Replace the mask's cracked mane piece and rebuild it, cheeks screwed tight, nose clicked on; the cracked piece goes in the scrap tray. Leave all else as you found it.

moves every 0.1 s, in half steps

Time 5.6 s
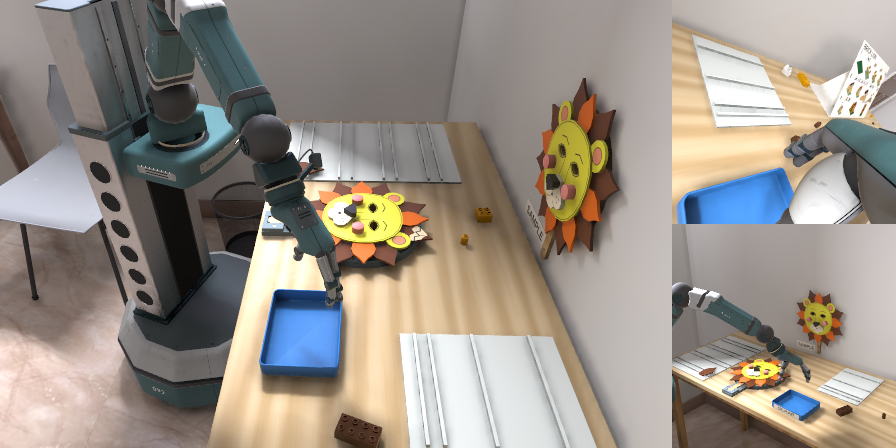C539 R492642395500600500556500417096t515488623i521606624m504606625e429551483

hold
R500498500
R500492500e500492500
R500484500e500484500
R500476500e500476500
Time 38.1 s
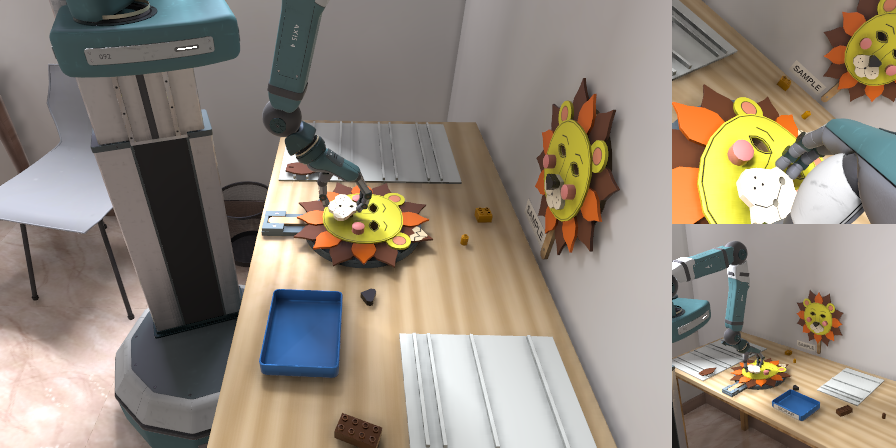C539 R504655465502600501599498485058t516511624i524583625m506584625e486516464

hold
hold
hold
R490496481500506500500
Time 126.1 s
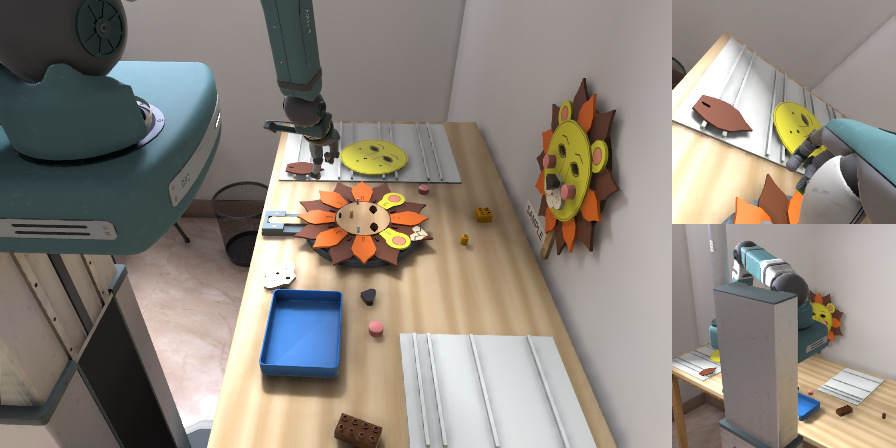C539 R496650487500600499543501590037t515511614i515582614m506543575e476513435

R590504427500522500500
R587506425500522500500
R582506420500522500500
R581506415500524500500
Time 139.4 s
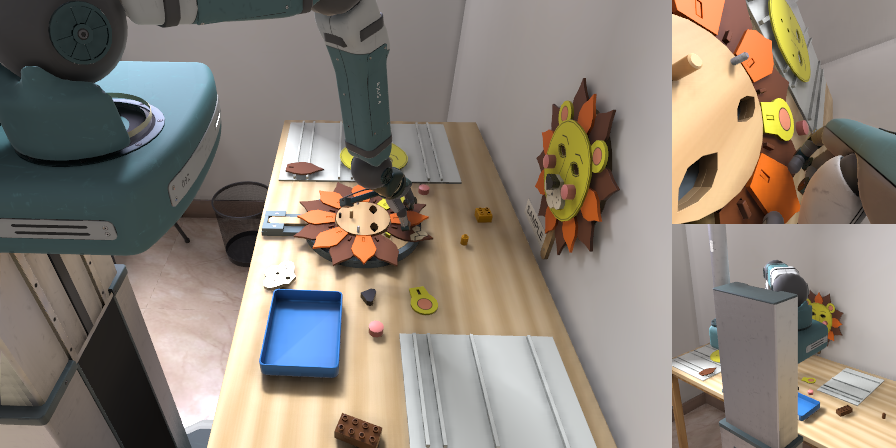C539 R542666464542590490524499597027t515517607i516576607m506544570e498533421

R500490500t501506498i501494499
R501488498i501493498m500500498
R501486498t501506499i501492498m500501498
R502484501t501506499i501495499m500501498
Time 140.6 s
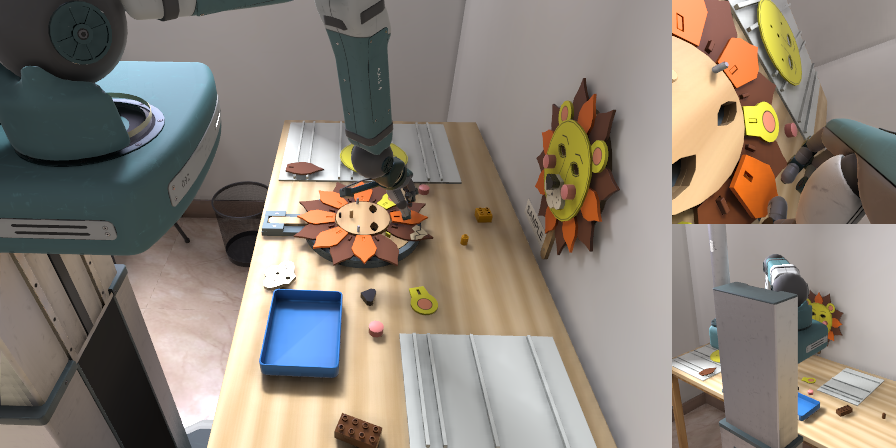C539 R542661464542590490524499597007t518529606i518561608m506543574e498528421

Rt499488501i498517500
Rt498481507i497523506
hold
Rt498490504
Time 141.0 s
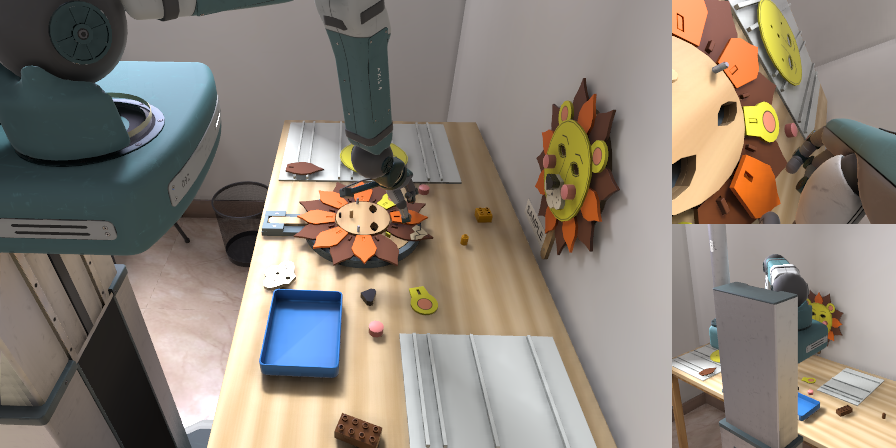C539 R542661464542590490524499597032t516515612i516581613m506543574e498528421

Rt498496501
hold
Rt500500501
Rt501500500
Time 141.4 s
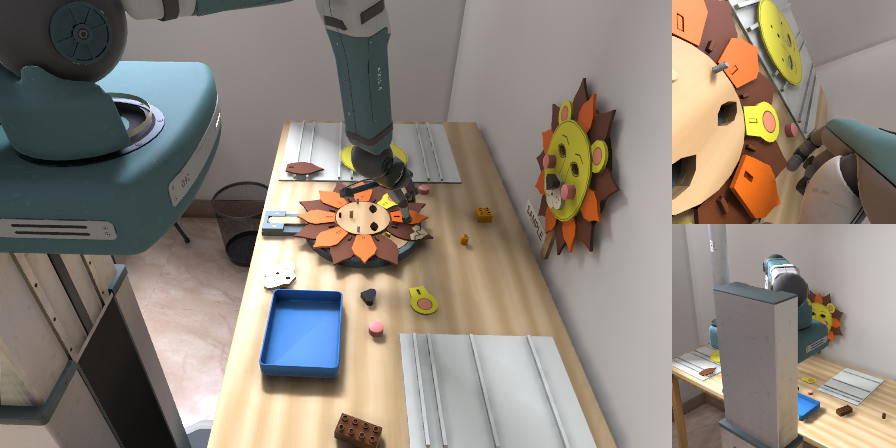C539 R542661464542590490524499597037t515511613i515583614m506543574e498528421

hold
hold
R498504499
R497506498
R497506498
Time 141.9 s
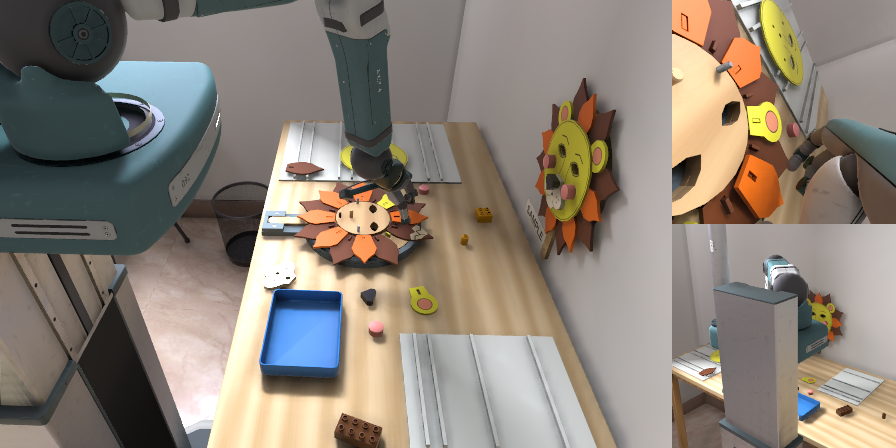C539 R541662464542590490524499597037t515511613i515583614m506543574e498528421

hold
hold
hold
R501506505502502501500
R502514508
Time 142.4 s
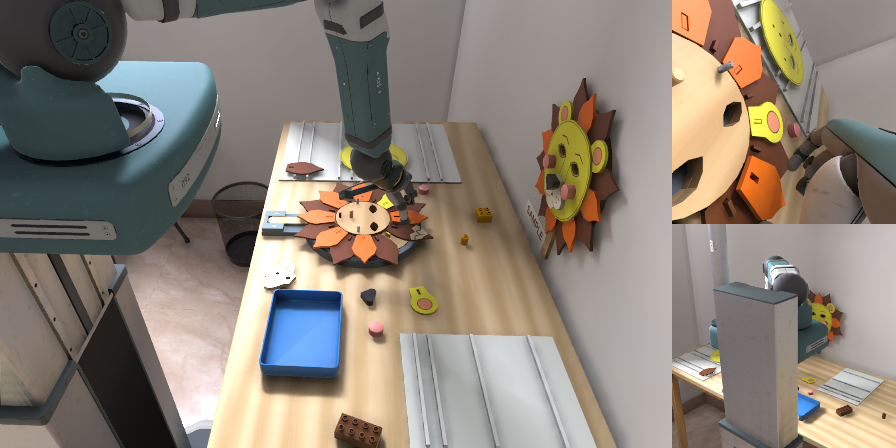C539 R541663464542590491524499597037t515511613i515583614m506543574e498529421

R501518507499500502500
R499516502
R500512500500500500500
R498510499
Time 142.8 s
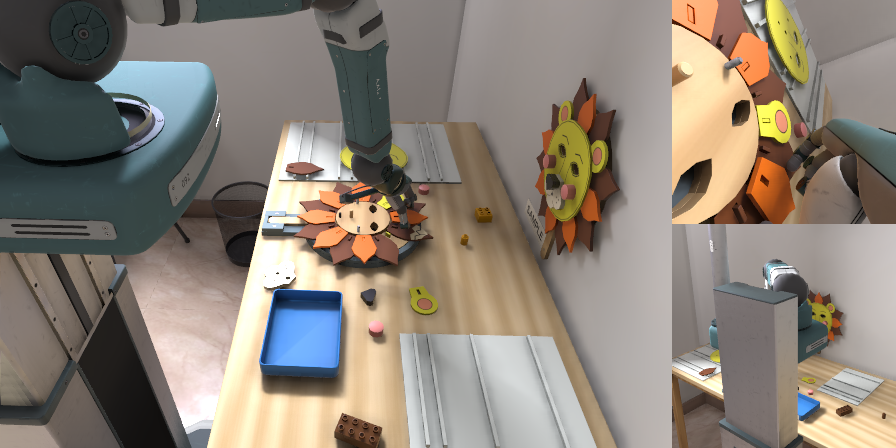C539 R541666465541591490524499597037t515511613i515583614m506543574e498533422

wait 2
R500504500t501500501
hold
Rt501504496i500495494
R503506499t502505494
R504508500t501505495i500495495
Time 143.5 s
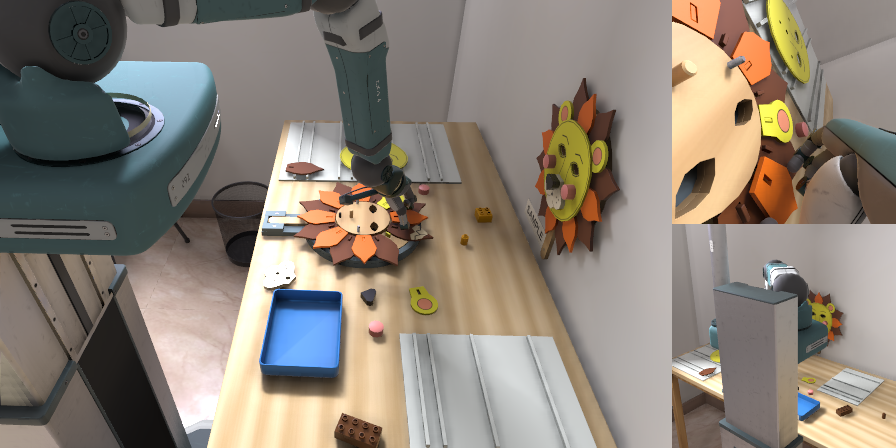C539 R542667465541591490524499597032t515514609i516579609m506543574e498533421

R503506499t501503497i501496498
R500504500t500500499i500501500
Rt500503500i500498500m500500499
Rt501506500i501494499m500500497
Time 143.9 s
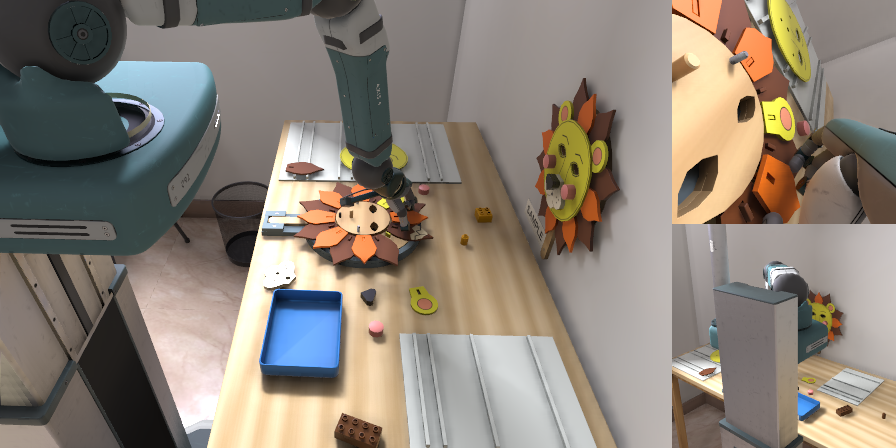C539 R542667465541591490524499597029t516516607i516578608m506543574e498534421

Rt501509499i501491498
Rm500500497
R501500498t502511497i502490497m500500497
R501498498m500500497
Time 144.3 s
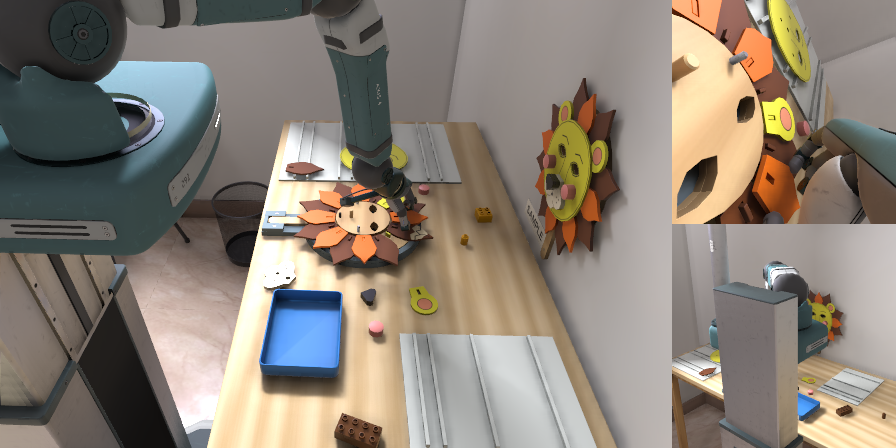C539 R542667465541591490524499597028t515517607i516576608m506543570e498534421

R500496500m500500497
R502494501i501490497m500500497
R502492501
R502492501m500500497
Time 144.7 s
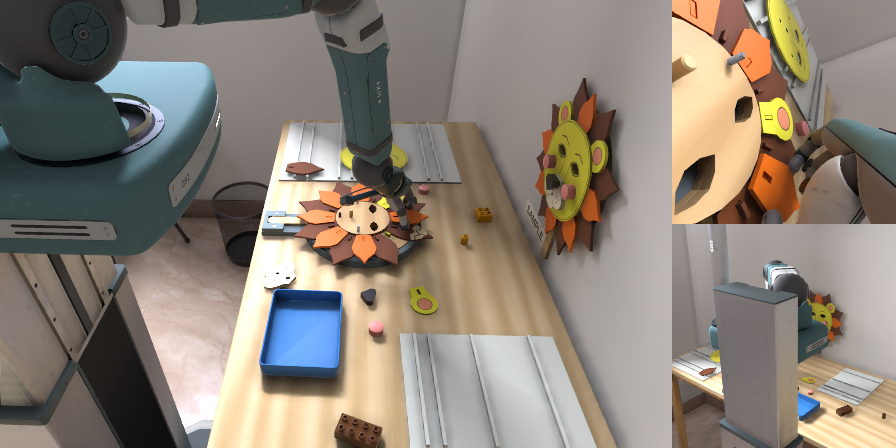C539 R542666465541591490524499597027t517518607i516577608m506544567e498533421

R502490501
R502486501
R501484498m500501498
R501482498
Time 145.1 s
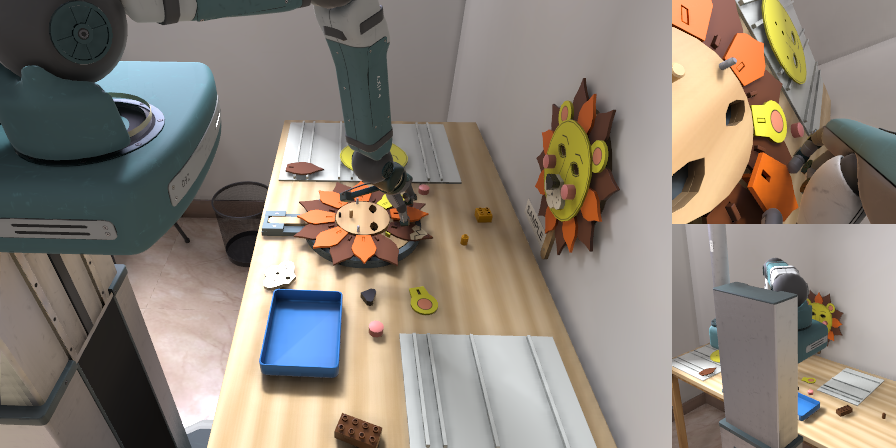C539 R542664465541591490524499597027t517518607i516577608m506544564e498531421

R501480498
R501480498
R500486500
hold
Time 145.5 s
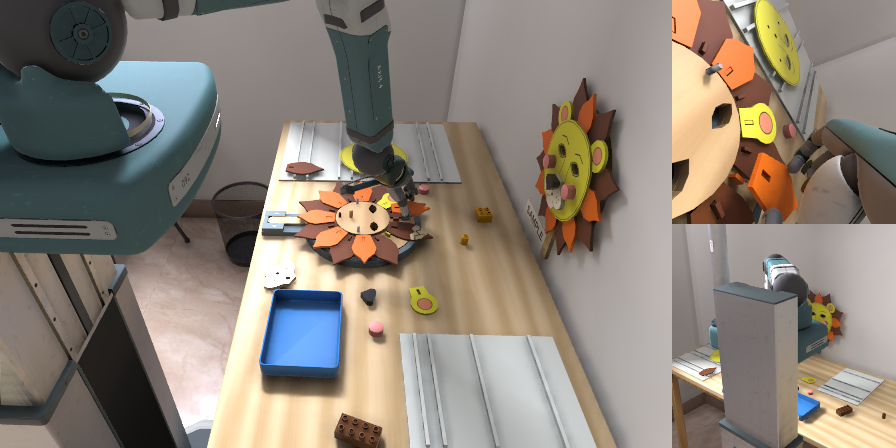C539 R542660465541591490524499597027t517518607i516577608m506545563e498527421

Rt499509498
hold
R501496498
R502476497
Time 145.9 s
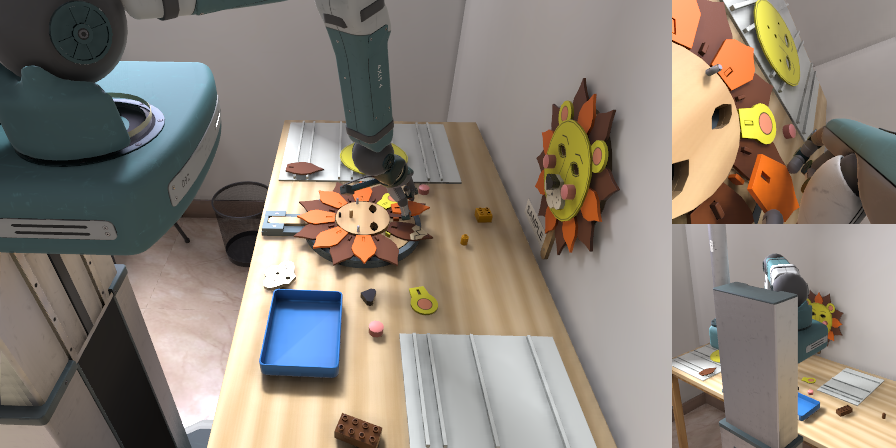C539 R542660465541591490524499597027t516518607i516576608m506545563e498527421

R508458491500502500500
R523462467501508498500
R540478442501512498500
R550492425501516498500
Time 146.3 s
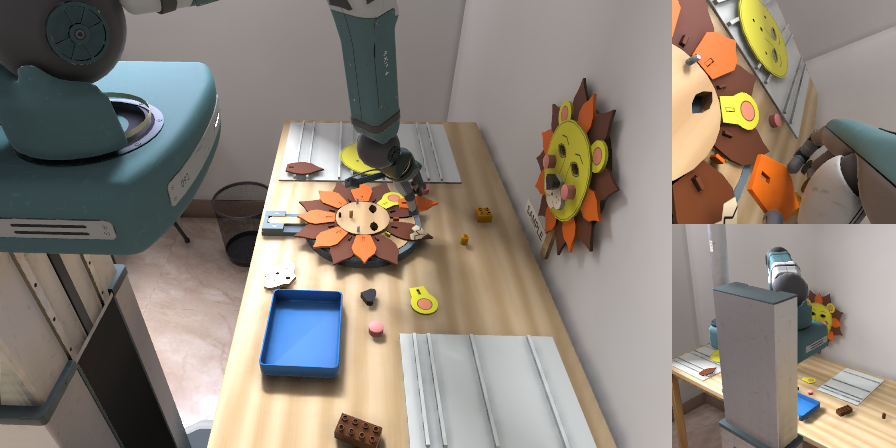C539 R546653459542590489529499596027t516518607i516576608m506545563e501520418

R552498417499518497500
R549500410499518497500
R547502409499518497500
R544514410499518497500
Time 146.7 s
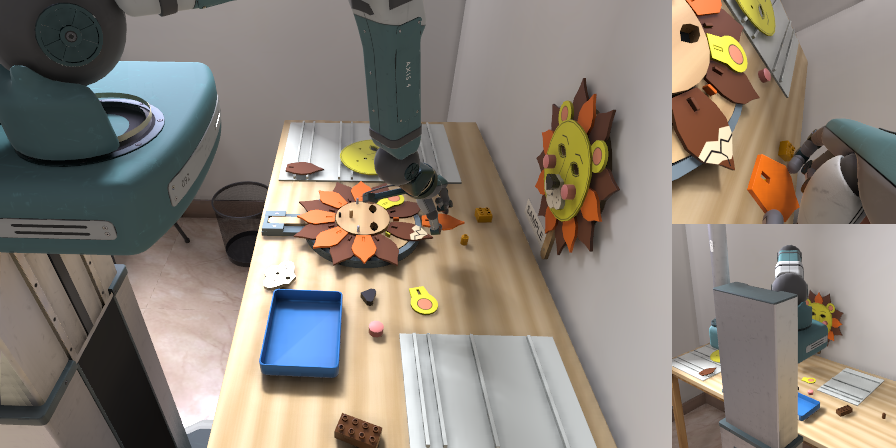C539 R556653441541590484541498591027t516518607i516576608m506545563e508519409

R539530416499516497500
R527552437499512497500
R516566461501508498500
R506566481
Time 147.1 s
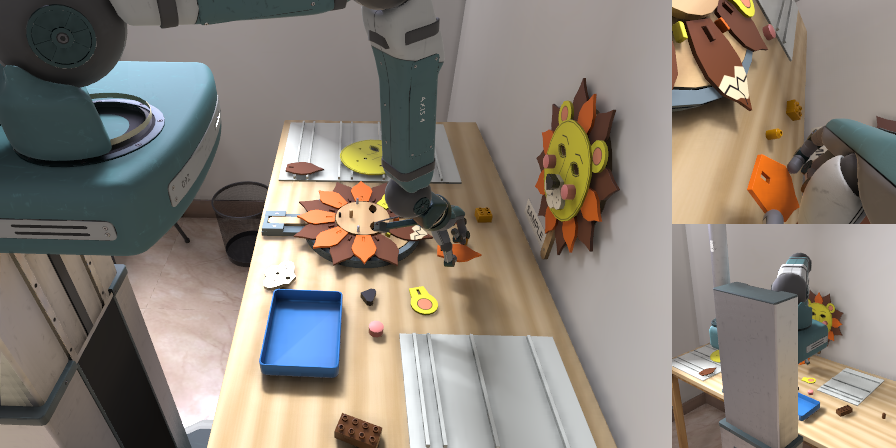C539 R562663428541589480549497587027t516518607i516576608m506545563e513529402

R502558492
R501542498
R500528500
R500514500
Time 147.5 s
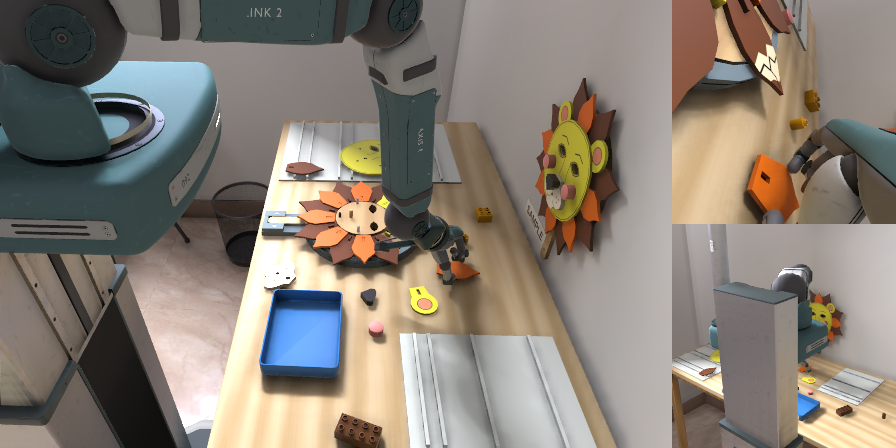C539 R562672427541589480550497587027t516518607i516576608m506545563e513538402

hold
hold
Rt500507498i501492497
R500498500t500502499i500497499
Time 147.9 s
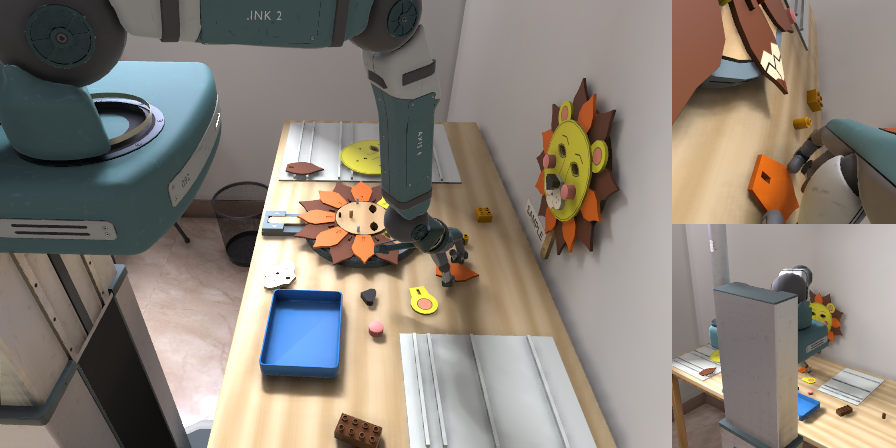C539 R562673427541589480549497587027t516518607i516576608m506545563e513539402

R500494500t500499500i500501500
R500492500t499497502i499504502
R500488500t499495503i499506505
R500482500t499493506i499506506m500499505
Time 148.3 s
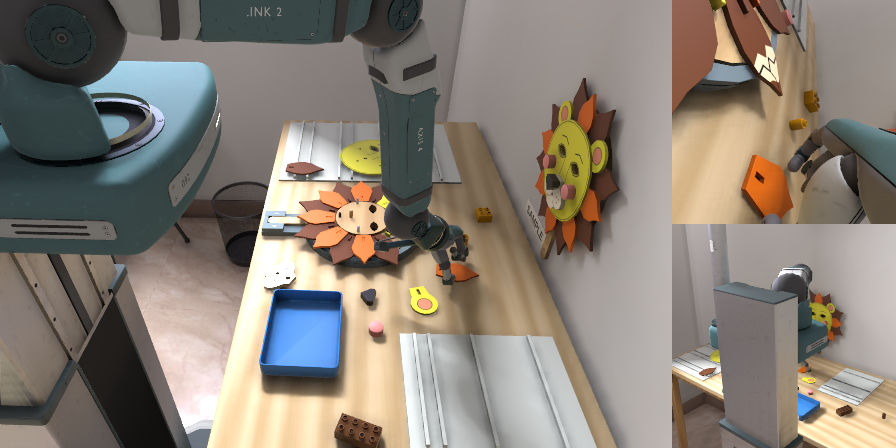C539 R562671427541589480549497587033t515514610i515581612m506545563e513537402

R500472500t500496504i500503504m500500506
R500464500t500498503m500500506
R498474499m500500506
Rm500499505
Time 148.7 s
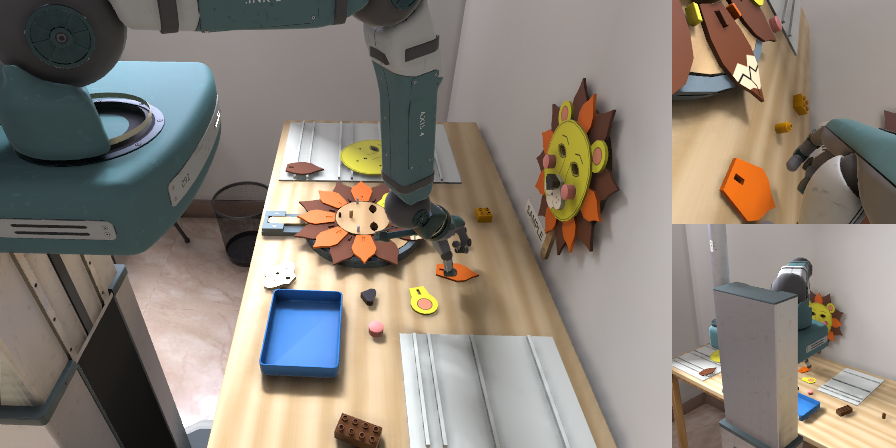C539 R562665428541589480549497587037t515511613i515583614m506544571e514531402

hold
Rm500500502
hold
Rt501498502i500503503
Rt502491508i499510509
Rt502484510i499517510
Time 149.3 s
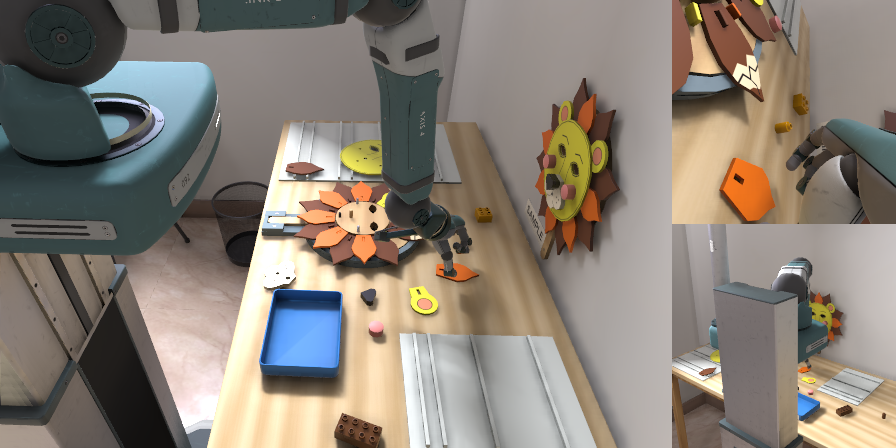C539 R562665428541589480549497587042t516508617i515588618m506544574e514531402

Rt499481507i500517506
Rt500487502i501511500
Rt499492499i501504499
hold
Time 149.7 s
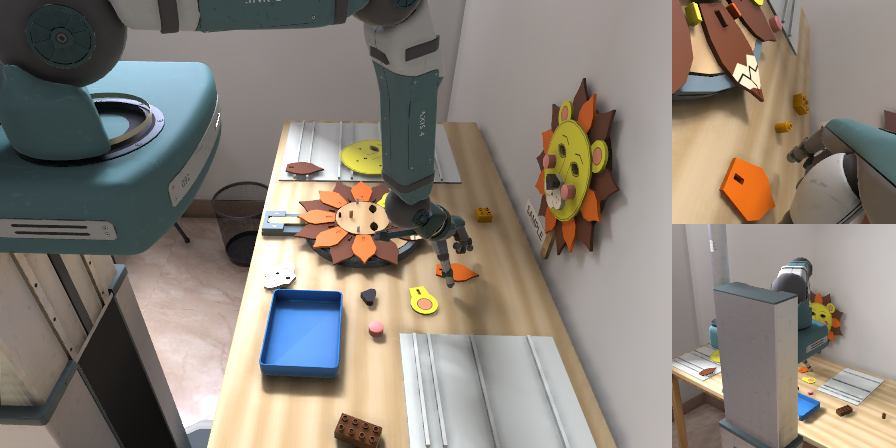C539 R562665428541589480549497587068t516490623i515603625m506544574e514531402

hold
hold
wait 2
R500474500t499510502i500495501
R500448504
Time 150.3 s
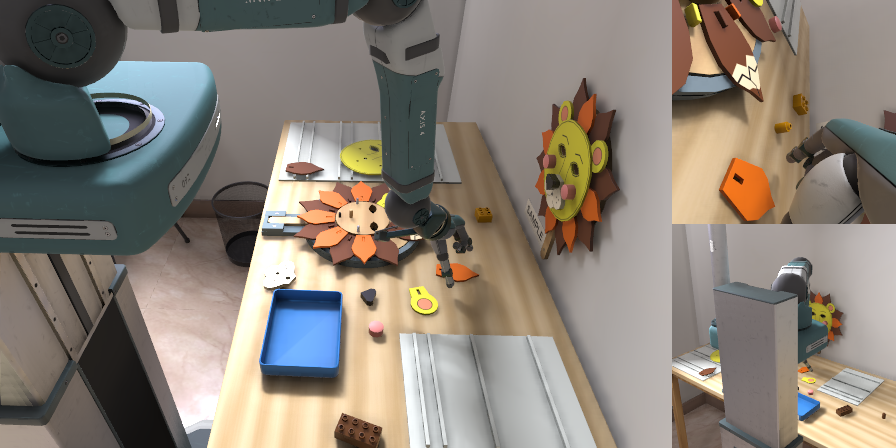C539 R562664428541589480549497587068t515490623i515601625m506544574e514530402

R488438525500496504500t500509501i500496500
R473448551501494507500t500505500i500501499
R462466575501490510500t500504500
R455488587502490513500t500505500i500505498
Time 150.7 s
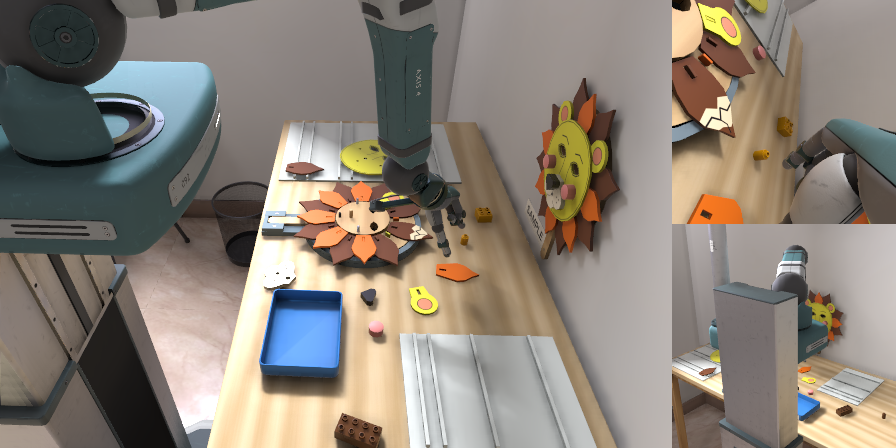C539 R558653437538591482546498589054t515500624i515593627m506544574e510519407

R456510576503492511500t500505500i500509498
R465524558502494508500t500504500
R478536531t500504500
R490540513t500504500
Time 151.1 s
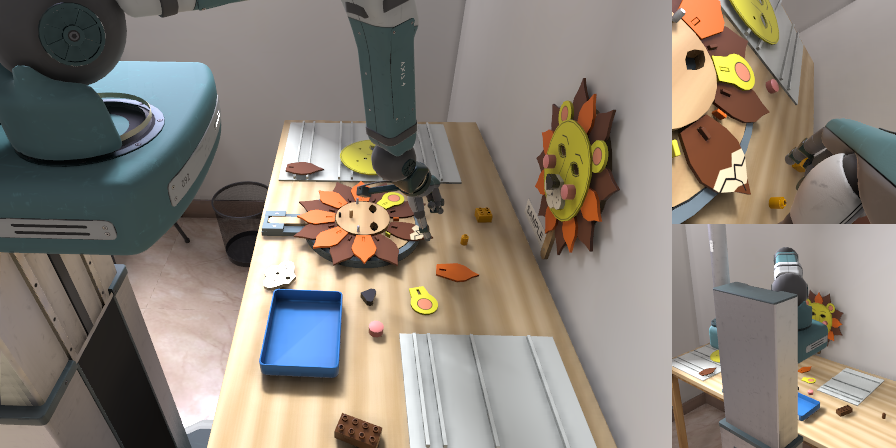C539 R550657449533593485542500591052t515505624i515600625m506544574e505522413

R498528503t500504500
R499510502t500504500
Rt500504500
hold
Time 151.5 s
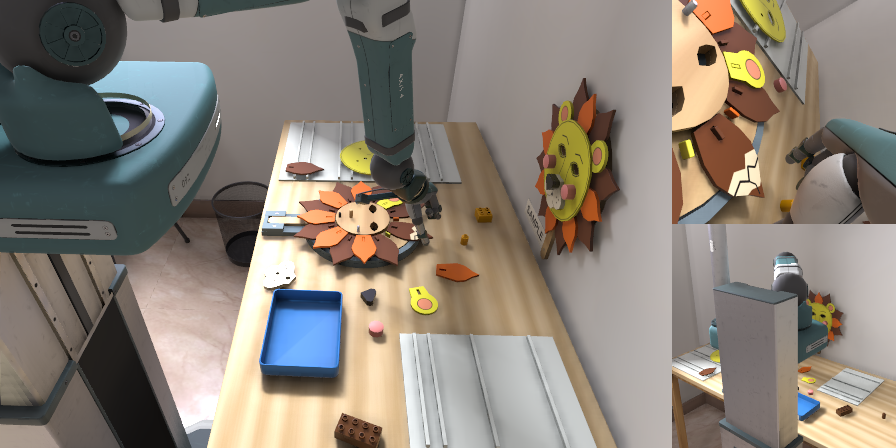C539 R550661449533593485541500591048t515509624i515601625m506544574e505526414

Rt500503500
Rt500503500
Rt500503500
hold
Rt500502500
Rt500502500
Rt500500499i500498501
Rt500499500i500499500
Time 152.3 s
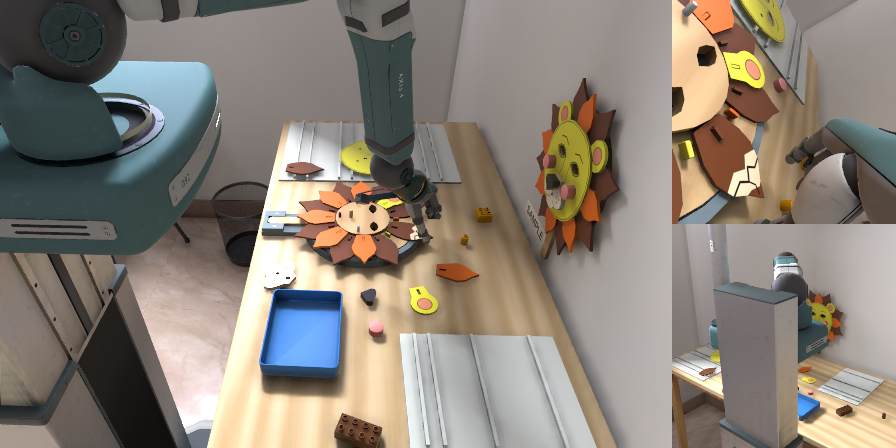C539 R550661449533593485541500591042t515514624i515600626m506544574e505526414

Rt500502500i500497500
Ri500496500
Ri500495500
Ri500496500
Rt500501500i500496500
Rt500497500i500496500
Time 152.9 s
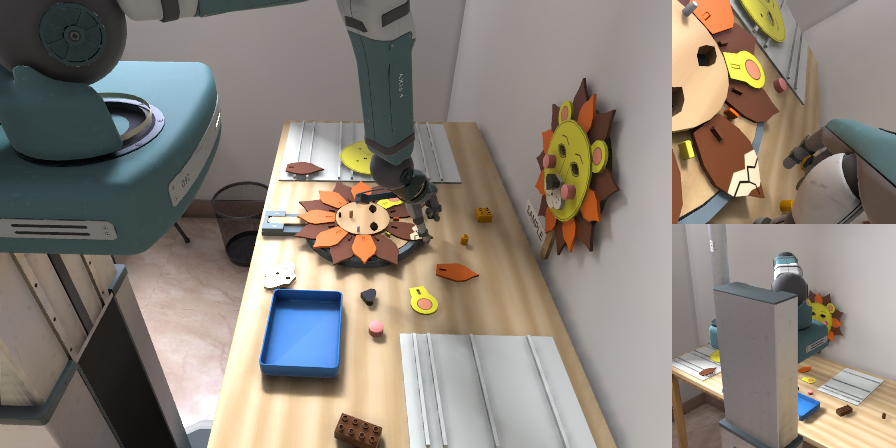C539 R550661449533593485541500591037t515516624i515592626m506544574e505526414

Ri500496500
Ri500496500
Rt500498500i500496500
Rt500498500i500496500
Ri500496500
Ri500496500
Rt500499500i500496500
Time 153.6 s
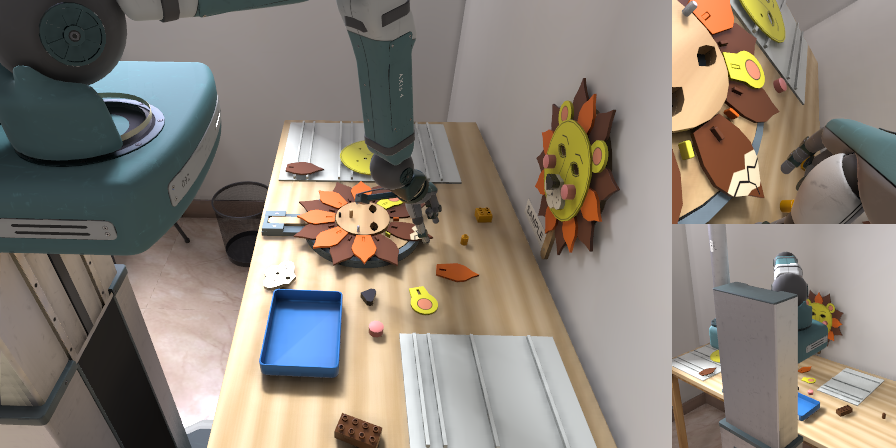C539 R550661449533593485541500591037t515512624i515584626m506544574e505526414

Ri500496500
Ri500496500
Ri500495500
Ri500495500
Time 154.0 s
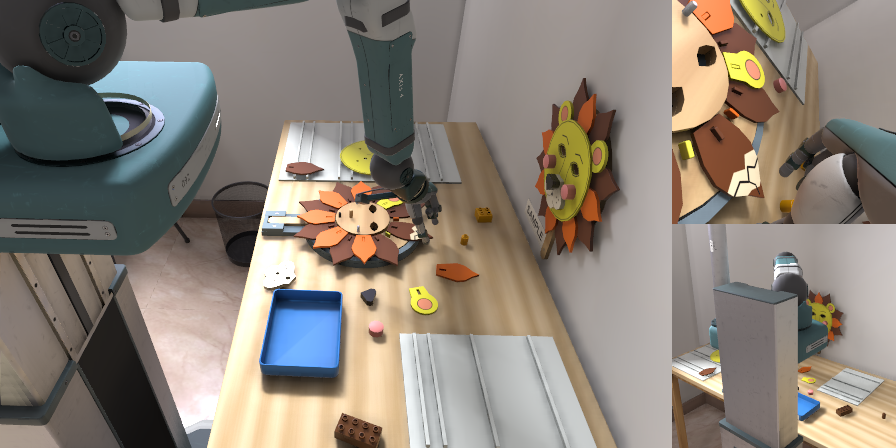C539 R550661449533593485541500591035t515511624i515579626m506544574e505526414

Ri500495500
Ri500495500
Ri500494500
Ri500494500
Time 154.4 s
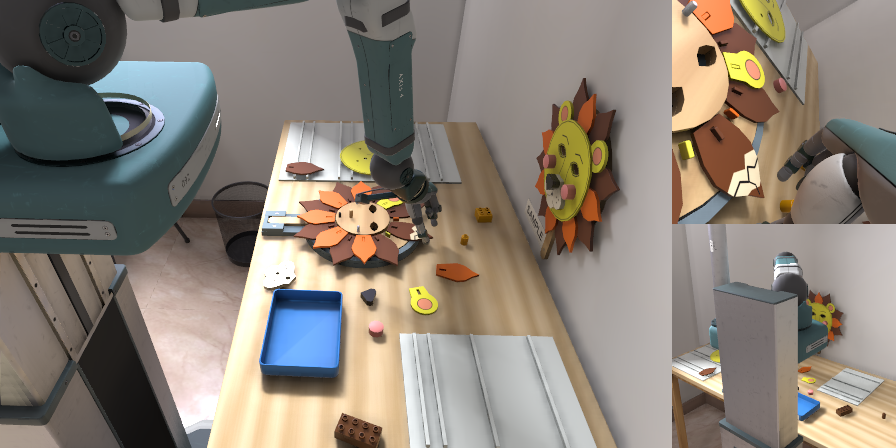C539 R550661449533593485541500591032t515511624i516573626m506544574e505526414

Ri500494500
Ri500494500
R499506502500498500500i500494500
R500514504i500494500
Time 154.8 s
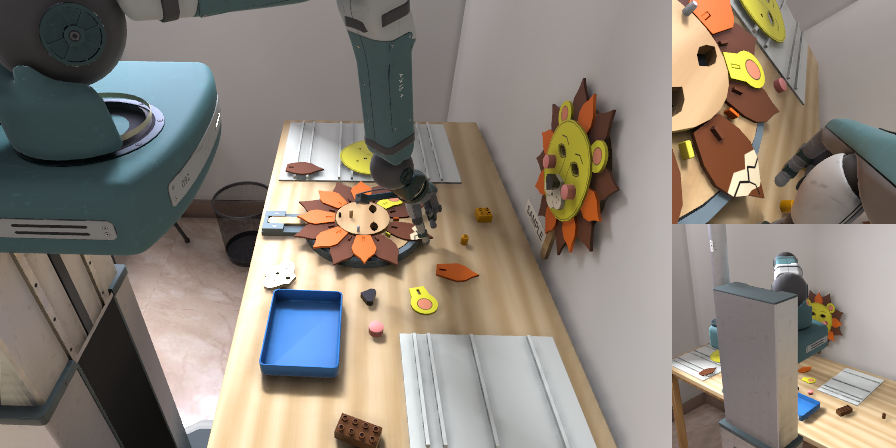C539 R550661450533593485541500591028t515511624i516566626m506544574e505526414

R500518504i500494500
R499516502i500494500
R500512500i501493500
R500508500i501493500
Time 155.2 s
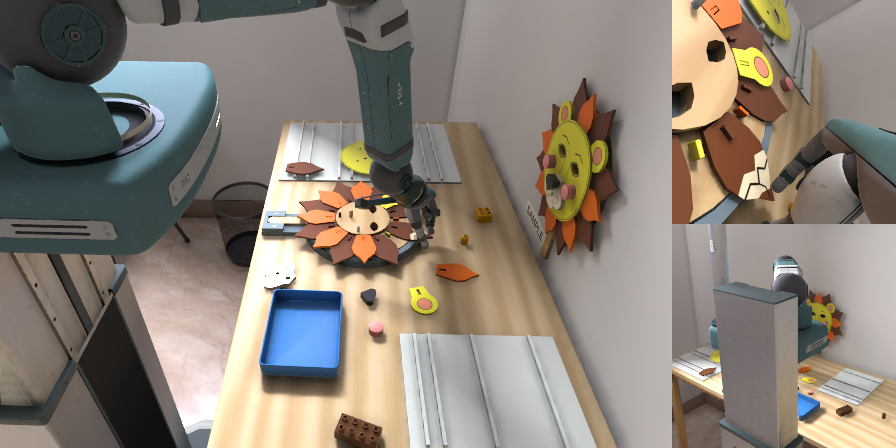C539 R550664450533593485541500591024t515511624i516558626m506544574e505530414

R500508500i501493499
R500506500t500506500i500496499
R498504499t500512499i501492497m500500498
R499502497t501516498i502489495m500500497
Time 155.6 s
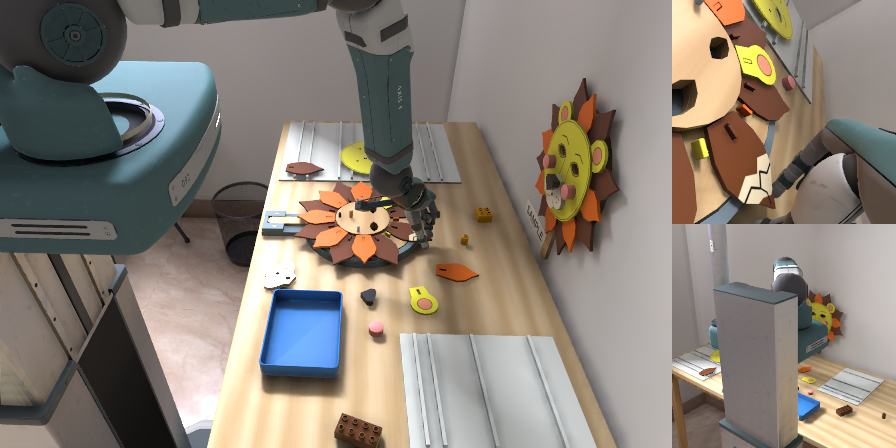C539 R550666450533593485541500591019t515514624i516553625m506544574e505531414

R498502496t501513498i502489495m500500497
R499500495t501510499i502490497m500500497
R495500493m500500497
Rt500507499i502488496m500500497
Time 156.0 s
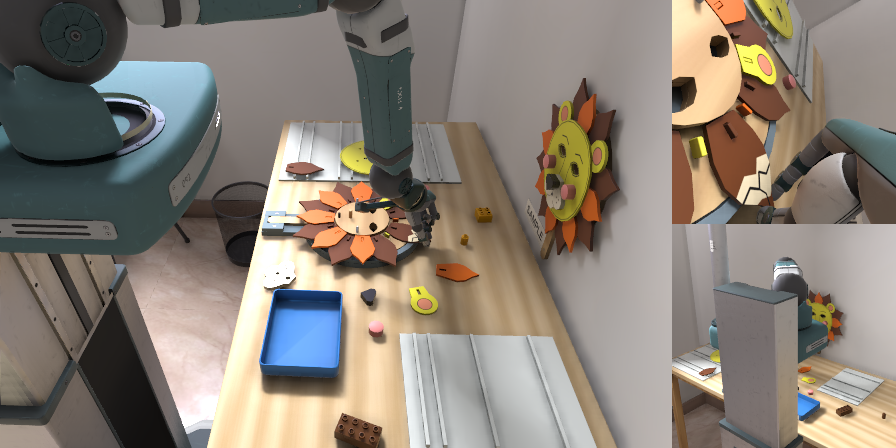C539 R550666450534593485541500591005t516526623i518549625m506544570e505531414

R496498495t500508498i502485493m500500497
R496496495m500500497
R496494495i501486494m500500497
R495492497t501507499m500500497
